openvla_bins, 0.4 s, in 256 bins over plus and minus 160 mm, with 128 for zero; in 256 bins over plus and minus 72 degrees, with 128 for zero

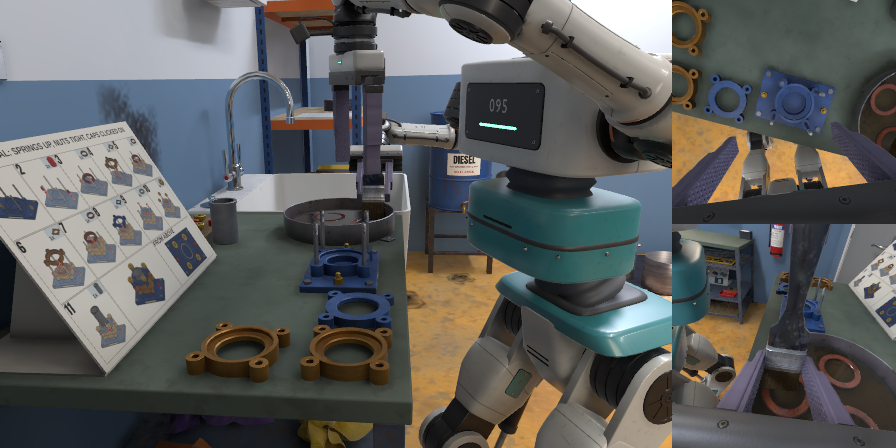R 84 -65 1156, -9 67 -73, -99 -1 11, 50. L 33 -103 838, 2 96 27, -30 -25 92, 128. Base. Camera 331, -2 -96 -27

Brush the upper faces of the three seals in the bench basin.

129 134 126 127 128 128 79 128 128 128 128 128 128 255 128 128 128
